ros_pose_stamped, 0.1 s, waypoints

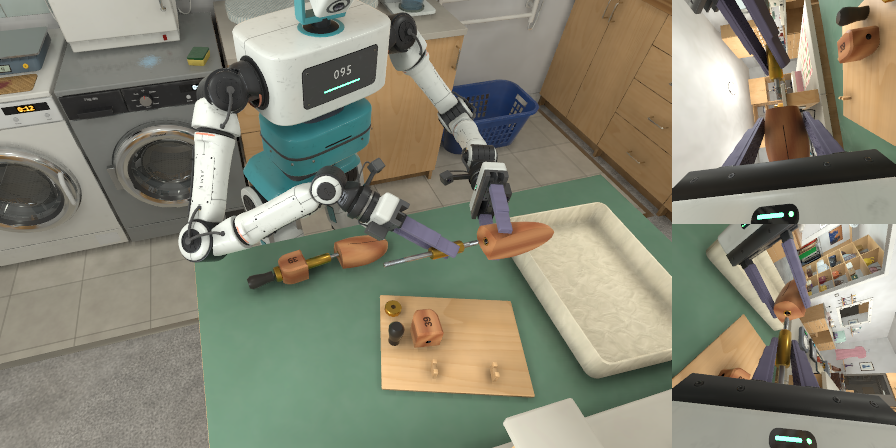R 556 -55 1037, 76 53 -38, 54 -20 81, 24. L 599 43 1037, 75 -67 1, 1 0 -100, 70. Base. Camera 851 -545 1687, -54 41 -74, 60 80 0
right_pose: {position: {x: 0.5558, y: -0.0546, z: 1.0374}, orientation: {x: 0.553, y: 0.619, z: 0.542, w: 0.129}}
right_gripper: {position: 0.0236}
left_pose: {position: {x: 0.5987, y: 0.0432, z: 1.0365}, orientation: {x: -0.288, y: 0.644, z: -0.647, w: 0.291}}
left_gripper: {position: 0.0701}
base: {forward: 0.0000, left: 0.0000, turn_left: 0.000}

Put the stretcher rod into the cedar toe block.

right_pose: {position: {x: 0.5578, y: -0.0486, z: 1.0393}, orientation: {x: 0.553, y: 0.619, z: 0.543, w: 0.129}}
right_gripper: {position: 0.0002}
left_pose: {position: {x: 0.5975, y: 0.0425, z: 1.0370}, orientation: {x: -0.287, y: 0.644, z: -0.647, w: 0.291}}
left_gripper: {position: 0.0604}
base: {forward: 0.0000, left: -0.0001, turn_left: 0.000}
